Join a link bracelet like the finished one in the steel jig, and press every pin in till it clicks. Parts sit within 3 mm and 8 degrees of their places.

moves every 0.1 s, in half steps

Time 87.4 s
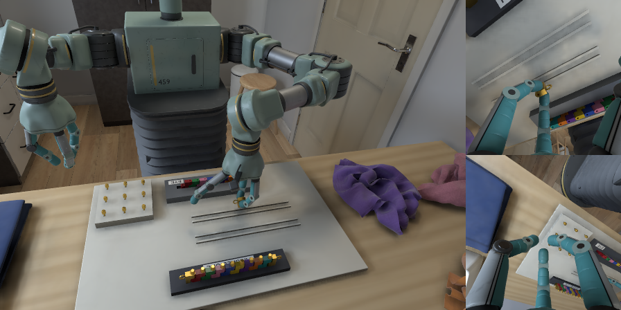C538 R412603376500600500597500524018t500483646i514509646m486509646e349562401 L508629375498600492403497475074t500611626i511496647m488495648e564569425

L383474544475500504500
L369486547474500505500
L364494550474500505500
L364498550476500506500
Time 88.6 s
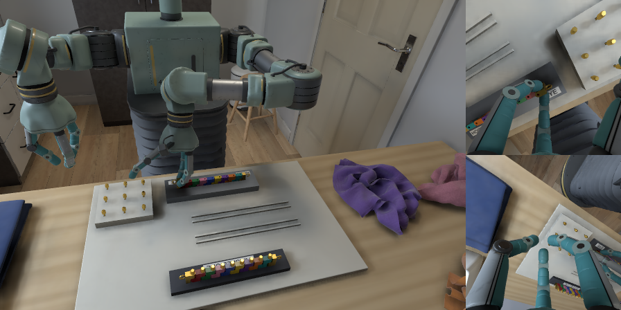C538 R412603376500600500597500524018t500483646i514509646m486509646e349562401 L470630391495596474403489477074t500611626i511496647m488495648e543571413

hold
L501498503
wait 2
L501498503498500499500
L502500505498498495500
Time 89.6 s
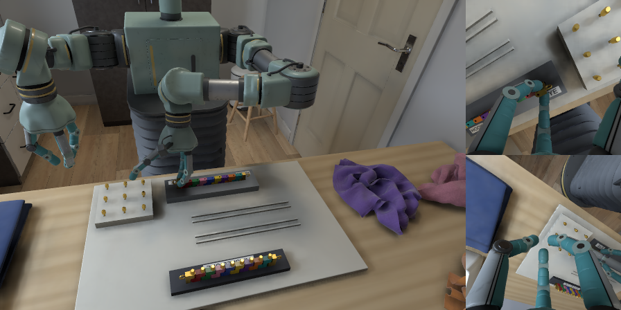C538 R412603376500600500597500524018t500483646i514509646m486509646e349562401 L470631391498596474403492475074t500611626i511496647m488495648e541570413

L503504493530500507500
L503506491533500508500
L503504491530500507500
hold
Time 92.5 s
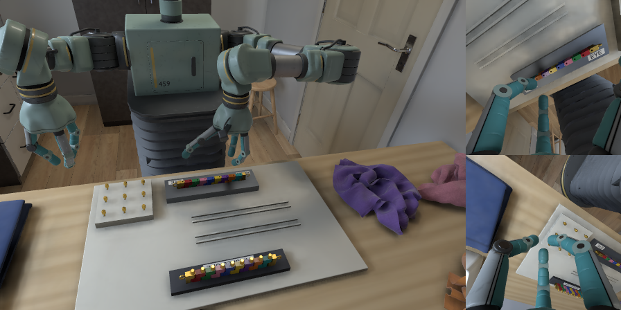C538 R412603376500600500597500524018t500483646i514509646m486509646e349563401 L505614398496600496403495475086t500611626i518490646m482490647e569562430

L644472537503502497500
R504500506 L646472537
R518514515 L646472537503500497500
R534534528 L644470537503500497500
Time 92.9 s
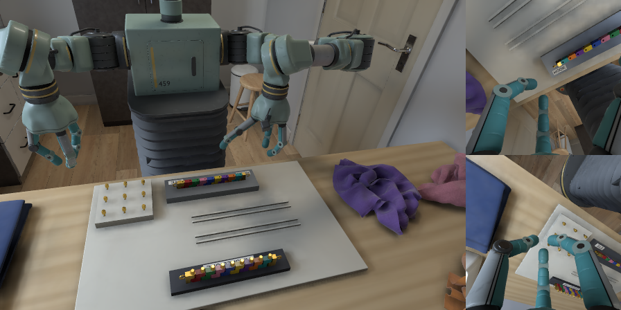C538 R413604377500600500597500524018t500483646i514509646m486509646e349563401 L528610404497600497403497476086t500611626i518490646m482490647e583560447

R553556541 L644470537504502495500
R565574550500502500500 L642472536
R565584550 L636474536
R556588544 L627476532503500497500
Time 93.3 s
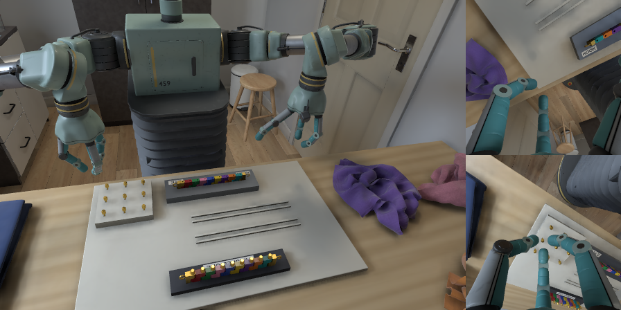C538 R422616384499600500597501523018t500483646i514509646m486509646e354570396 L551606409498600499403498477086t500611626i518490646m482490647e593558464

R538578531 L601478527
R518562520 L573484521
R505540508 L542488514
R500522504
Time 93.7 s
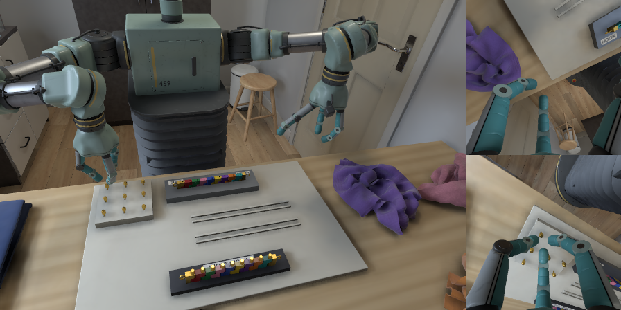C538 R426626387500600500597500523018t500483646i514509646m486509646e357577394 L562604412499600500403499477086t500611626i518490646m482490647e596557473

hold
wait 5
R497498501 L497498501
R496498500 L496498500
hold
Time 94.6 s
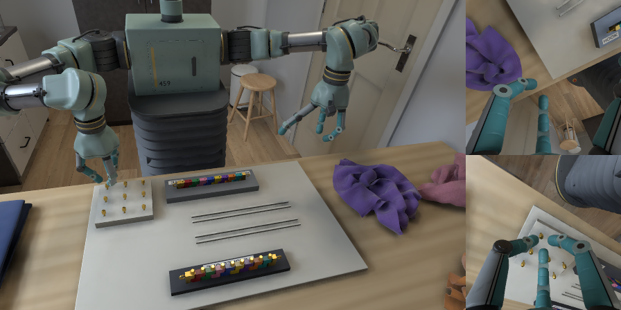C538 R426627387500600500597500523018t500483646i514509646m486509646e357578394 L563604412500600500403500476086t500611626i518490646m482490647e596557474

hold
hold
hold
R493512502
R489526502
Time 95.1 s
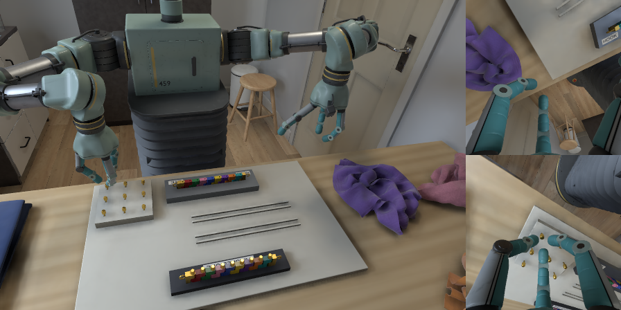C538 R426627387500600500597500523018t500483646i514509646m486509646e357578394 L562604412500600500403500476086t500611626i518490646m482490647e596557473

R489532502
R493528502
R497518501
R499508502
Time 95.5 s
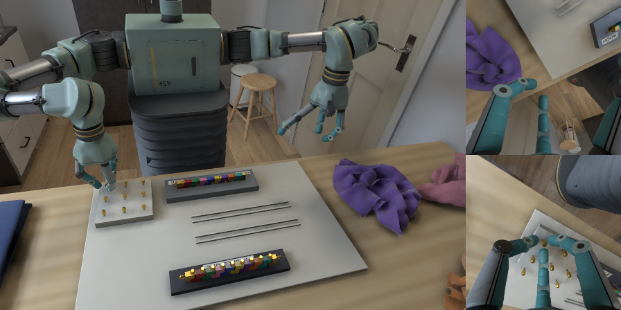C538 R424632387500600500597500523018t500483646i514509646m486509646e355581395 L562604412500600500403500476086t500611626i518490646m482490647e596557473

hold
hold
hold
Rt500504500i497498500m503498500
hold
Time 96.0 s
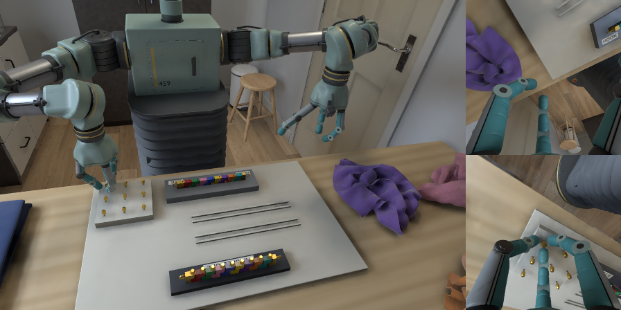C538 R424632387500600500597500523015t500485646i513508646m487508646e355581395 L562604412500600500403500476086t500611626i518490646m482490647e596557473

Rt500505500i496498500m504498500
Rt500504500i496498500m504498500
Rt500504500i496498500m504498500
Rt500505500i496497500m504497500
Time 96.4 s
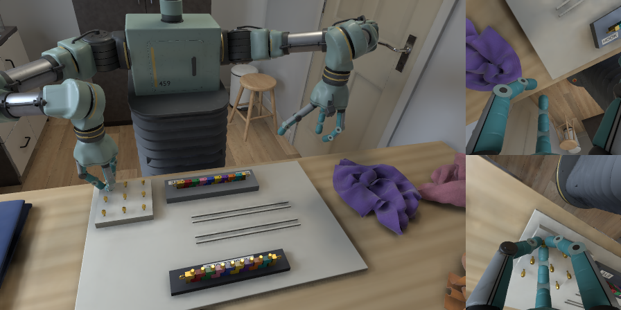C538 R424632387500600500597500523006t500489647i510506647m490506647e355581395 L562604412500600500403500476086t500611626i518490646m482490647e596557473

Rt500501499i498499499m502499499
Rt500504497i494496496m506496496
Rt500506496i492495494m508495494
hold
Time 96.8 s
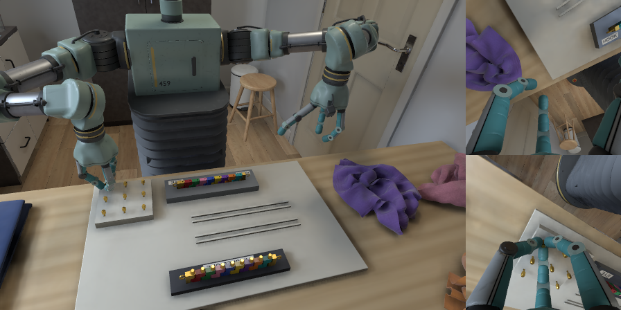C538 R424632387500600500597500523004t500490646i509505646m491505646e355581395 L562604412500600500403500476086t500611626i518490646m482490647e596557473

Ri493496496m507496496
hold
R499482502
R501452503
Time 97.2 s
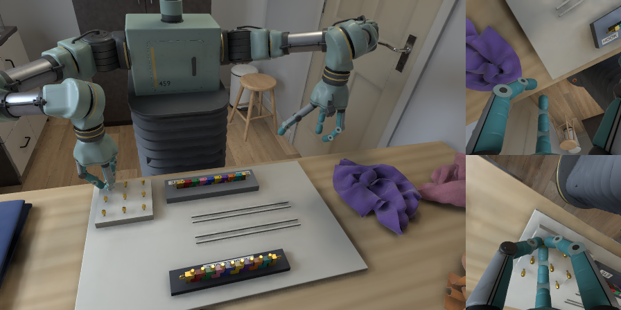C538 R424631387500600500597500523005t500490646i509505646m491505646e355581395 L562604412500600500403500476086t500611626i518490646m482490647e596557473

R526430505
R566428512
R607444516
R633466520
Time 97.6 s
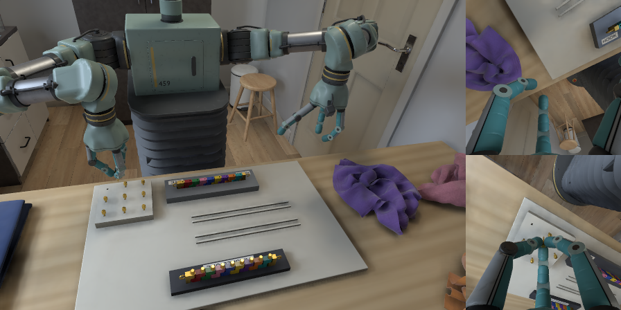C538 R435621388500600500597500523005t500490646i509505646m491505646e363576390 L562604412500600500403500476086t500611626i518490646m482490647e596557473

R647482523
R651492524
R651496524
R651498524
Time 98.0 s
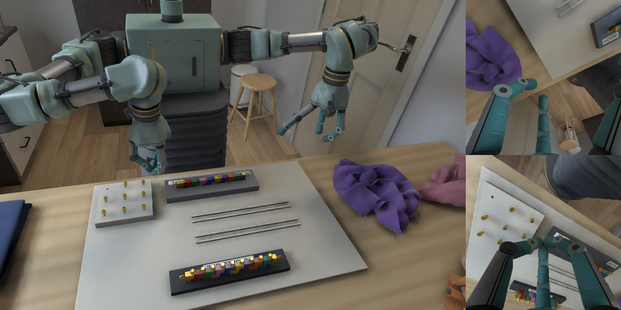C538 R459620392499600500597501523005t500490646i509505646m491505646e388575382 L563604412500600500403500476086t500611626i518490646m482490647e596557473

R651498524
R653498525
R651498524
R651498524
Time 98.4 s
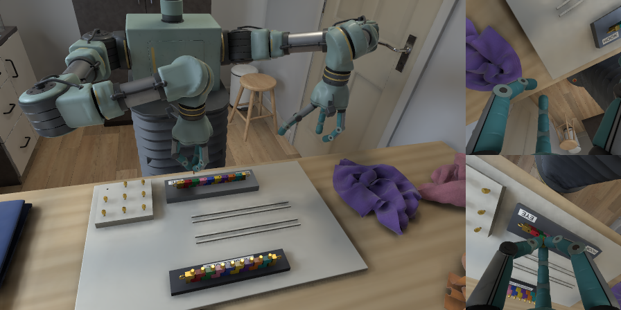C538 R483620395499600500597501523005t500490646i509505646m491505646e413574381 L563604412500600500403500476086t500611626i518490646m482490647e596557473

R647498525
R641498523
R623498520
R596498517
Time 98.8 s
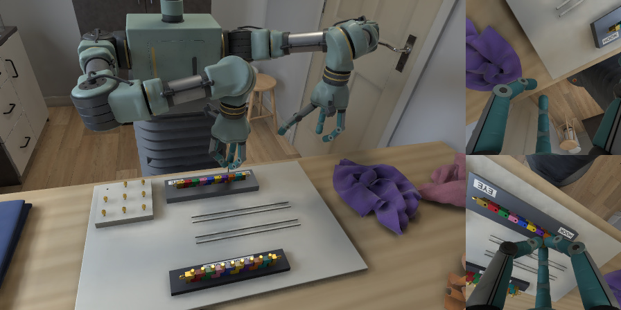C538 R505620399499600500597501523005t500490646i509505646m491505646e435572385 L563604412500600500403500476086t500611626i518490646m482490647e596557473

R564498511
R534500506
R516500504
hold
